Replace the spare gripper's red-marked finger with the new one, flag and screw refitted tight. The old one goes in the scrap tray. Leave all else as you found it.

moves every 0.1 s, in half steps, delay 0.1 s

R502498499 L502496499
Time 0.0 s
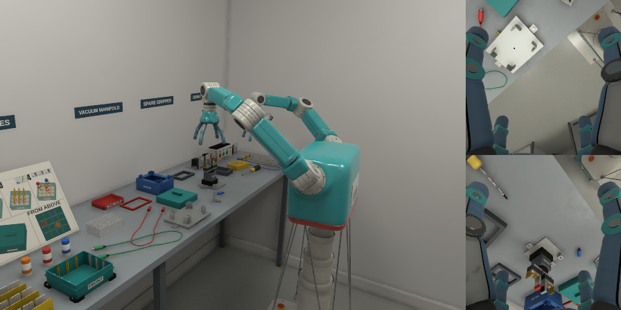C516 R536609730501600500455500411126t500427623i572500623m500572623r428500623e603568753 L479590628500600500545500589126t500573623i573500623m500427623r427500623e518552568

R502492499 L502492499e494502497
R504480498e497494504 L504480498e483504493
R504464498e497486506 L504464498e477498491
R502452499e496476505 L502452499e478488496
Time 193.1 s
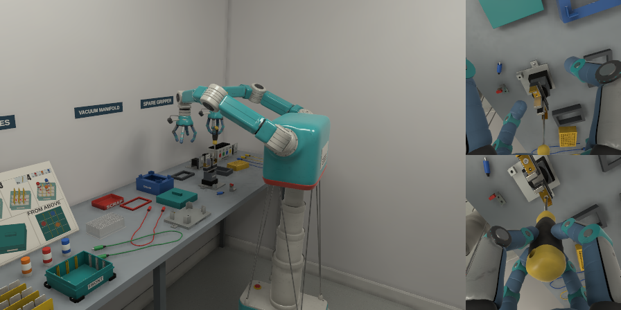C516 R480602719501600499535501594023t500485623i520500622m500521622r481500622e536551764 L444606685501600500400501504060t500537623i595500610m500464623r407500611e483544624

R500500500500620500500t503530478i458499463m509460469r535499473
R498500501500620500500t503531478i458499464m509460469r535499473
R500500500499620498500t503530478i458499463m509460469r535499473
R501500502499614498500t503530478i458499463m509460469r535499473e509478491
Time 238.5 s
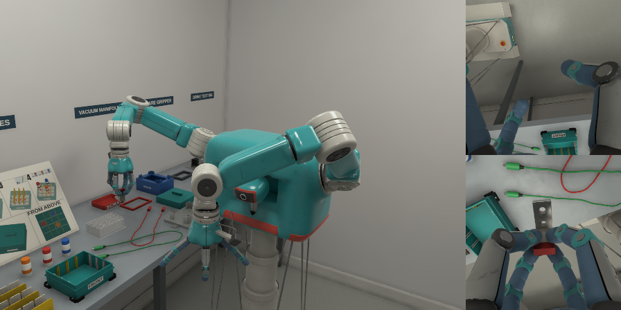C516 R409618536499600500599501484011t500489622i513500622m500513623r487500622e406557607 L490621431500600500510500400052t500533623i596500608m500467623r404500608e558542442

R453512595501518502500i484504491m501483490r515504492
R452514593503518501500i484504491m501483490r515504492
R452514593502516499500i484504491m501483490r515504492e544522567
R452514593500516500500i484504491m501483490r515504492e546522562
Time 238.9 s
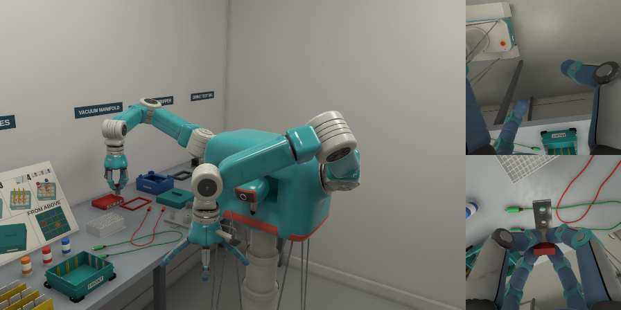C516 R398621556499600501596501471011t500489622i513500622m500513623r487500622e415561626 L490621431500600500510500400052t500533623i596500608m500467623r404500608e558542442

R452512593501516502500i484504491m501483490r515504492
R453512595503516501500i484504491m501483490r515504492
R453514595500516500500i484504491m501483490r515504492
R452514593500516500500i484504491m501483490r515504492
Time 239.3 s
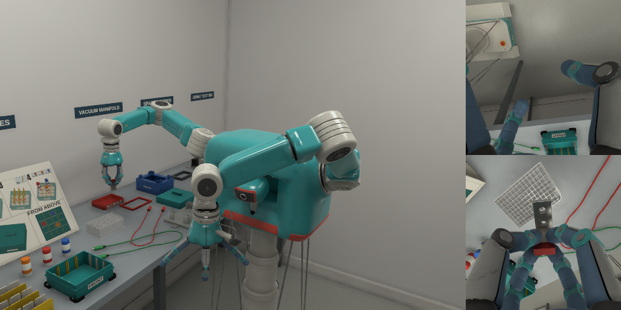C516 R388625576500600501592501460011t500489622i513500622m500513623r487500622e425565637 L490621431500600500510500400052t500533623i596500608m500467623r404500608e558542442

R452512593501516502500i484504491m501483490r515504492e528512524
R452512593501516502500i484504491m501483490r515504492
R452514593500516500500i484504491m501483490r515504492
R453514595502518499500i484504491m501483490r515504492
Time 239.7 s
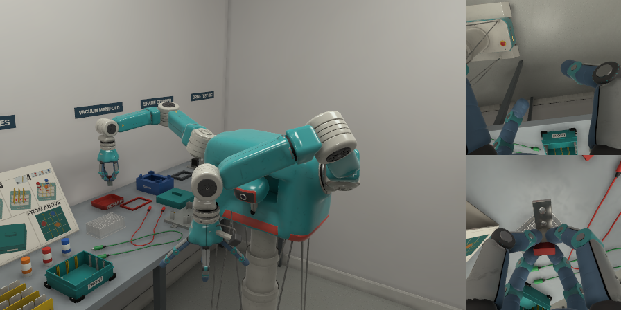C516 R377628597500600501586501449011t500489622i513500622m500513623r487500622e432566643 L490621431500600500510500400052t500533623i596500608m500467623r404500608e558542442

R454514592501518502500i484504491m501483490r515504492e505506504
R454516589501516502500i484504491m501483490r515504492e498508501
R459522580501516502500i484504491m501483490r515504492e491506496
R466532568501514502500i484504491m501483490r515504492e487506493
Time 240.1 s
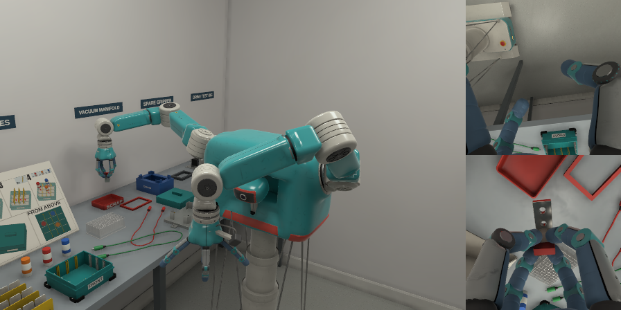C516 R367632617500600501579501439011t500489622i513500622m500513623r487500622e433567644 L490621431500600500510500400052t500533623i596500608m500467623r404500608e558542442

R474544550501510502500i484504491m501483490r515504491
R481552533i484504491m501483490r515504491
R491552518i484504491m501483490r515504492
R497548506i484504491m501483490r515504492
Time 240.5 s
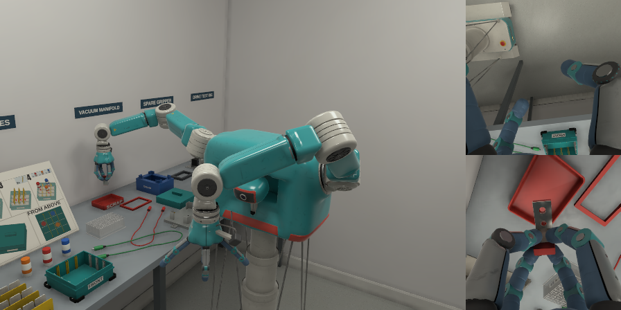C516 R361642629500600502574502433011t500489622i513500622m500513623r487500622e429568642 L490621431500600500510500400052t500533623i596500608m500467623r404500608e558542442

R501536502i484504491m501483490r515504492
R500522500i484504491m501483490r515505492
R501510502i484504491m501483490r515505492
Ri484504491m501483490r515505492
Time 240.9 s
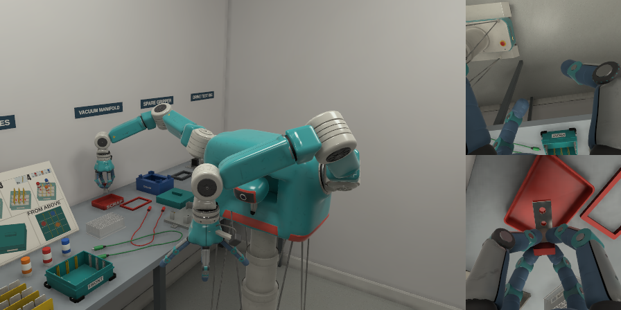C516 R361651629499600502574502433011t500489622i513500622m500513623r487500622e427568640 L490621431500600500510500400052t500533623i596500608m500467623r404500608e558542442

Ri484504491m501483490r515505492
R502496499i484504491m501483490r515505492
Ri484504491m501483490r515505492
R502504504i484505491m501483490r515505492
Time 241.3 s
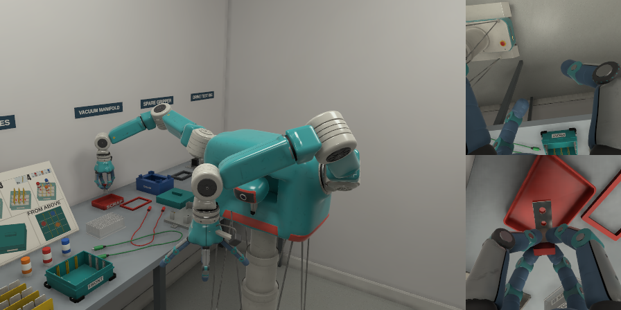C516 R361651629499600502574502433011t500489622i513500622m500513623r487500622e426569640 L490621431500600500510500400052t500533623i596500608m500467623r404500608e558542442

R503514505i484505491m501483490r515505492
R504528507i484505491m501483490r515505492
R506540511i484505491m501483490r515505492e483494484
R505544509i484505491m501483490r515505492e474490475
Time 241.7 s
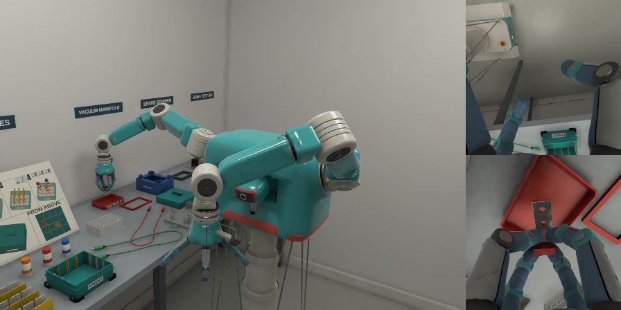C516 R361655630499600502574502433011t500489622i513500622m500513623r487500622e425569639 L490621431500600500510500400052t500533623i596500608m500467623r404500608e558542442

R503540505i484505491m501483490r515505492e472490472
R502530504i484505491m501483490r515505492e475492475
R501520502i484505491m501483490r515505492e477496478
R501512502i484505491m501483490r515505492e484496483
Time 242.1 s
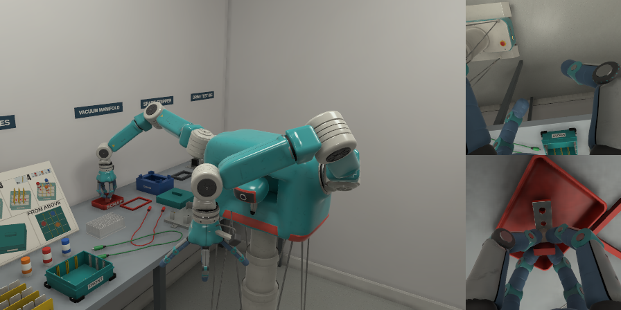C516 R362664632499600502574502433011t500489622i513500622m500513623r487500622e420567634 L490621431500600500510500400052t500533623i596500608m500467623r404500608e558542442

R501504502i484505491m501483490r515505492
R500500500i484505491m501483490r515505492
Ri484505491m501484491r515505492
Ri484505491m501484491r515505492
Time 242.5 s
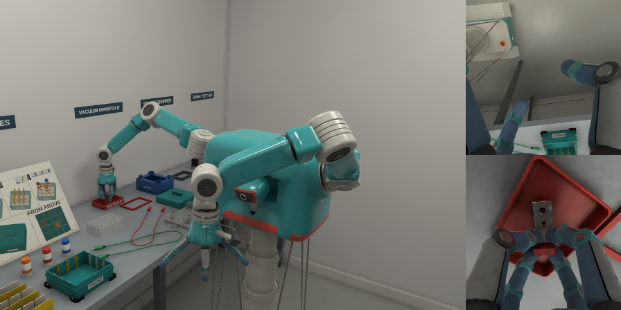C516 R362666632499600502574502433011t500489622i513500622m500513623r487500622e418566632 L490621431500600500510500400052t500533623i596500608m500467623r404500608e558542442

Ri484505491m501484491r515505492
R500500500499498498500t500505497i487503492m501486492r513503493
Rt500502499i494502497m501494497r505502497
R500498500500500500500t500499500i501500500m500501500r499500500
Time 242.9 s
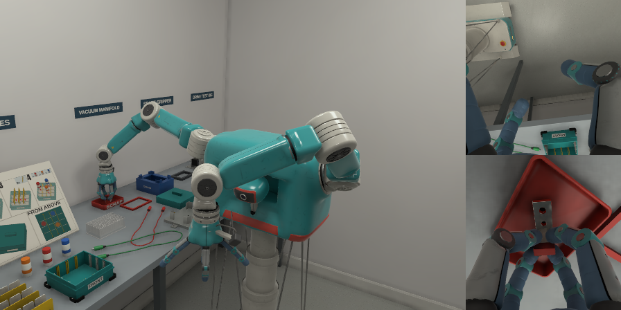C516 R362666632500600502574501433011t500489622i513500622m500513623r487500622e418566631 L490621431500600500510500400052t500533623i596500608m500467623r404500608e558542442

Rt500498500i502500500m500502500r498500500
R501500502t500497500i503500500m500502500r497500500
Rt500496500i504500500m500503500r496500500
Rt500491500i508500500m500507500r493500500
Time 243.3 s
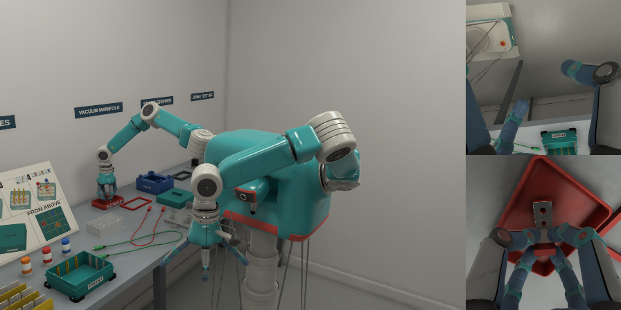C516 R362666632500600502574501433016t500487622i515500622m500516623r485500623e418566631 L490621431500600500510500400052t500533623i596500608m500467623r404500608e558542442

Rt500492501i508500501
Ri505500501
hold
Rr499500501
